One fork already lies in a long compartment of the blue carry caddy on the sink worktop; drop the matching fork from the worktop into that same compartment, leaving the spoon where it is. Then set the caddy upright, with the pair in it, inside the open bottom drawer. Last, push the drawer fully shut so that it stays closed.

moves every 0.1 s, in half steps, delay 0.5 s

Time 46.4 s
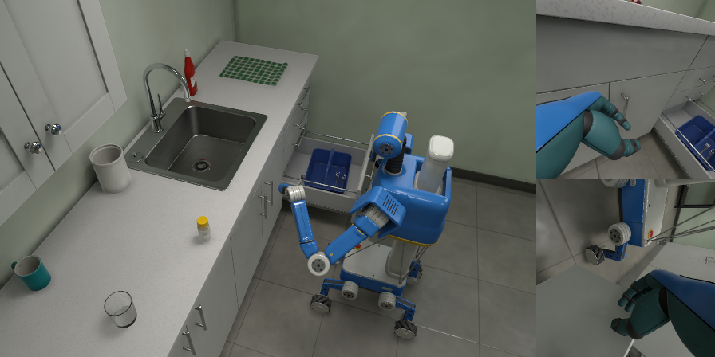C546 R652973696438560551456527415023t515528624i522565625m504566625e678857713 L527880604545570556587480455011t515472625i515435626m506457574e552892503

R396496538
R394496539m499502502
R394496539
R394496539m500503502
R392496537e461508509
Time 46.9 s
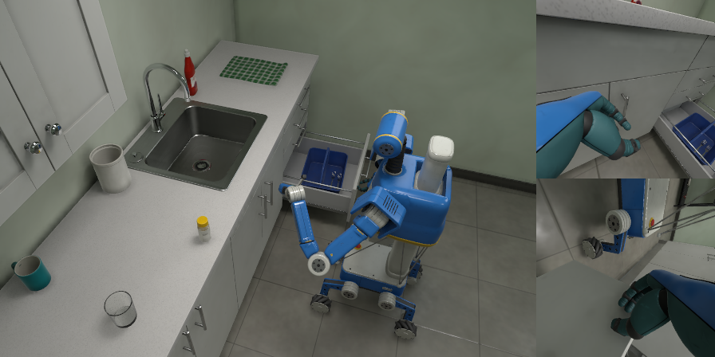C546 R640973700438560550457527414022t515528624i522565625m505565624e676855714 L527880604545570556587480455011t515472625i515435626m506457574e552892503

R392496537
R392496539
R394498537
R394496537m499504502
R394496537
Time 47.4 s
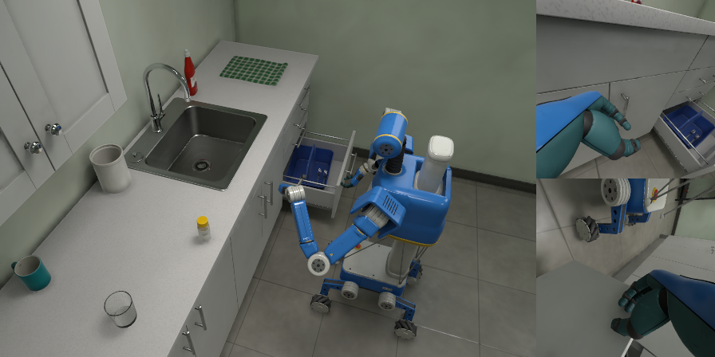C546 R614973710438560550457527414022t515528624i522565625m504565625e668855716 L527880604545570556587480455011t515472625i515435626m506457574e552892503

R394496539
R392496537
R394496537m499505502
R394496537
R394496537
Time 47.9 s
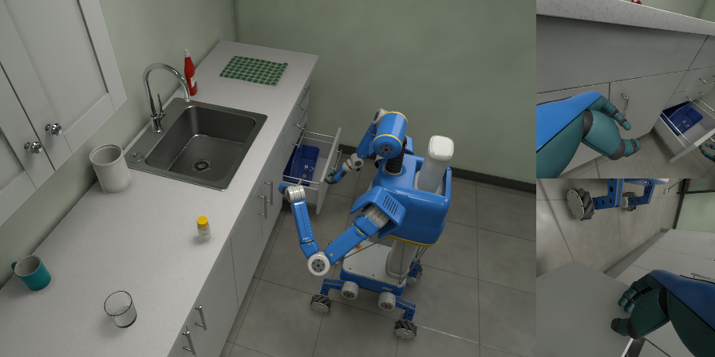C546 R592973717438560550457527414022t515528624i522565625m504564625e660858717 L527880604545570556587480455011t515472625i515435626m506457574e552892503

R394496537
R395496534m500505501
R397496534
R406496530
R419496525
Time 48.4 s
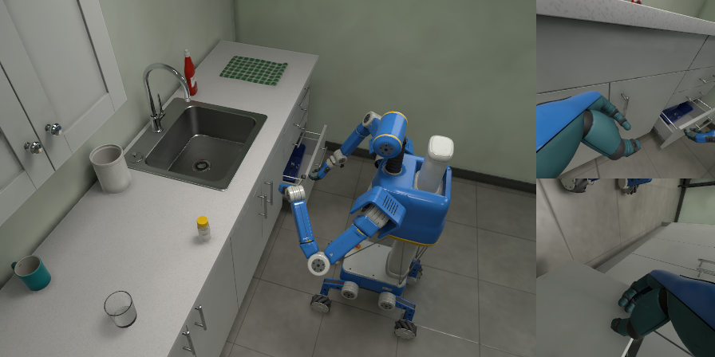C546 R565973727438560550457527414023t515528624i522565625m504565625e643864717 L527880604545570556587480455011t515472625i515435626m506457574e552892503

R440496518m500505502
R458496512
R467496510
R471496509
R481496504m500503501
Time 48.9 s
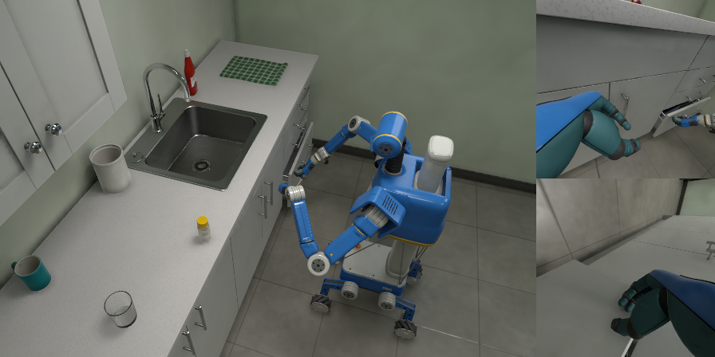C546 R544973734438560550456527414023t515528624i522565625m504566625e627867714 L527880604545570556587480455011t515472625i515435626m506457574e552892503

R492498500m500499500
R502498500m500497499
Rm500496499
hold
hold
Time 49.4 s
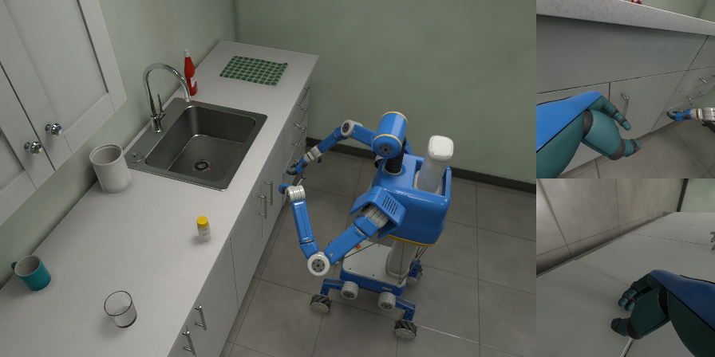C546 R534973737438560550456527414025t515528624i522565625m504570627e616870709 L527880604545570556587480455011t515472625i515435626m506457574e552892503

hold
R504496499
hold
hold
hold
R500496500
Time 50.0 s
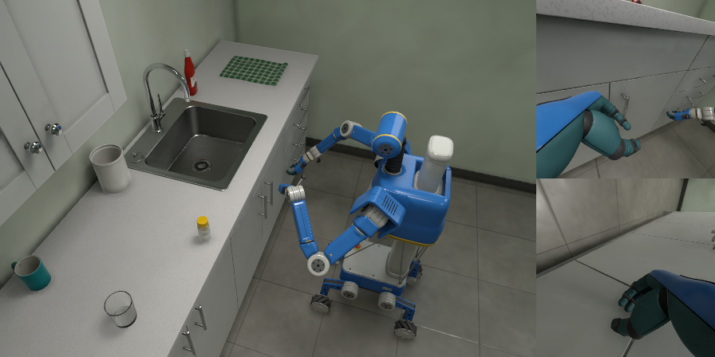C546 R534973737438560550456527414023t515528624i522565625m504566626e615870708 L527880604545570556587480455011t515472625i515435626m506457574e552892503

R496496501
R492496502
R488496503
R488496501
R486496503
R485494506
R500498500500500500500m499503502
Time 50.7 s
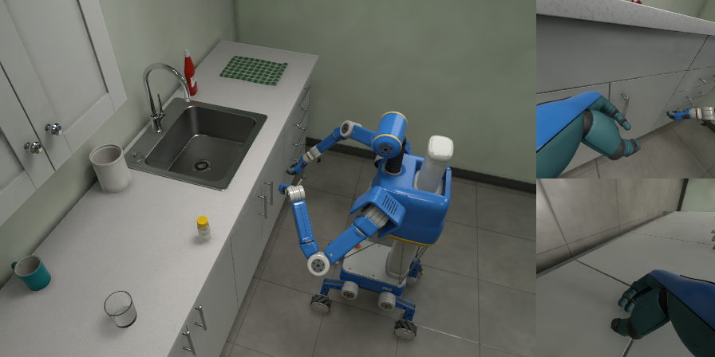C546 R534973738438560551456527414023t515528624i522565625m504566626e615870708 L527880604545570556587480455011t515472625i515435626m506457574e552892503

R502494502m499504502
Rm499505502
hold
Rm500504502
R498496498
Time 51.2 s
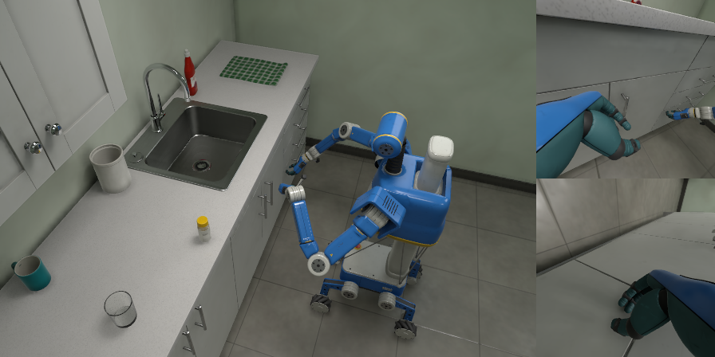C546 R533973737438560550457527414021t515528624i522565625m505563623e613871707 L527880604545570556587480455011t515472625i515435626m506457574e552892503

Rt500499500i500502500m500506502
R519490494500502502500t500487500i500514501m499515502
R551480482t500475500i500525501m499533500
R582472473m500526499
R591468467m500514498
R590468465500500500500m501500499
R588470465
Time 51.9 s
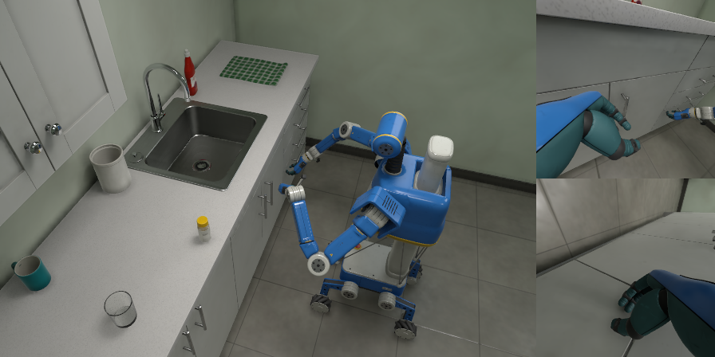C546 R533973738438560550457527414024t515527624i522566625m504566625e614871707 L527880604545570556587480455011t515472625i515435626m506457574e552892503

R568476474
R536486488
hold
R500498498
hold
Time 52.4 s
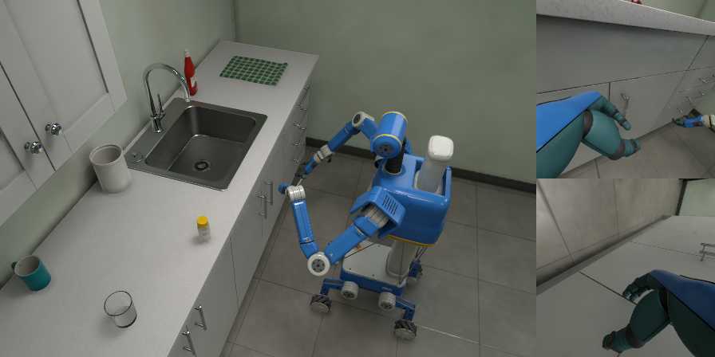C546 R554967730438560551456527415073t515503624i522590626m504592625e637860717 L527880604545569556587480455011t515472625i515435626m506457574e552892503

hold
hold
hold
hold
hold
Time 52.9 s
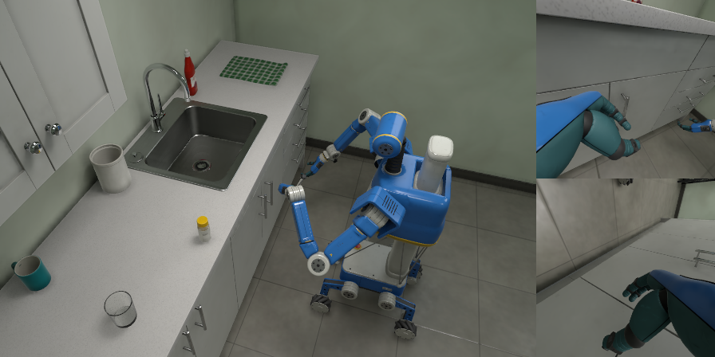C546 R559965729438560551456527414073t515503624i522590626m504591625e641858718 L527880604545570556587480455011t515472625i515435626m506457574e552892503

hold
hold
hold
hold
hold
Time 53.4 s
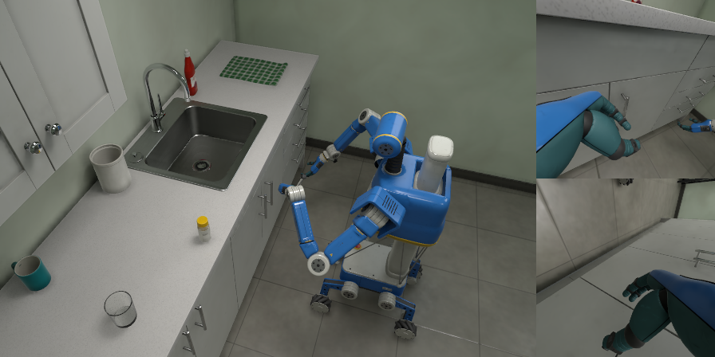C546 R559965729438560551456527414073t515503624i522590626m504591625e641858718 L527880604545570556587480455011t515472625i515435626m506457574e552892503

hold
hold
hold
hold
hold
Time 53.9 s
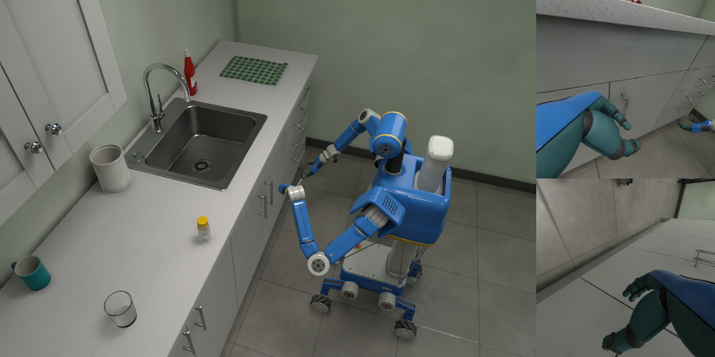C546 R559965729438560551456527414073t515503624i522590626m504591625e641858718 L527880604545570556587480455011t515472625i515435626m506457574e552892503

done
